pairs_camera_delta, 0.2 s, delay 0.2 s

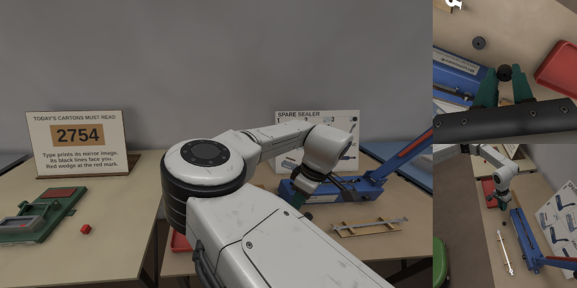R 267 186 467, 0 84 55, -77 35 -53, 25. Base. Camera 508, 0 -84 -54

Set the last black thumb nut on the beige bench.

position x=-1 y=+50 z=+29 rotation rx=-0.2 ry=+32.0 rz=+20.8 grip=-25 | base forward=+0 left=+0 turn_left=+0.0
